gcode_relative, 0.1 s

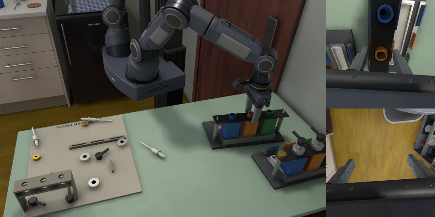R 250 -279 305, 0 0 -100, 0 100 0, 110. L -151 650 124, 0 0 -100, -33 -94 0, 52. Base. Camera 510 1196 775, -37 -69 -62, -88 47 1

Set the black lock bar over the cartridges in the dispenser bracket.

T2 G91 G1 X0.1 Y-0.2 Z1.0
